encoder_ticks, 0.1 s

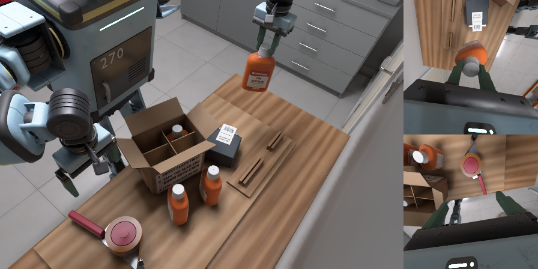R joints 102 73 -77 120 -81 103 -131, 355 -354 335, 1 0 -100, 0 -100 0, 110. L joints 121 43 -92 92 107 -103 -42, 464 248 425, 0 0 -100, -100 3 0, 35. Torso joints 513. Base. Camera 725 -508 938, -32 53 -78, 80 59 8
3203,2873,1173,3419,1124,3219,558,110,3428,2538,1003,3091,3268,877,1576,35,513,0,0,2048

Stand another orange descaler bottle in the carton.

3202,2873,1172,3419,1123,3218,557,110,3447,2469,1001,3099,3305,898,1740,0,513,0,0,2048
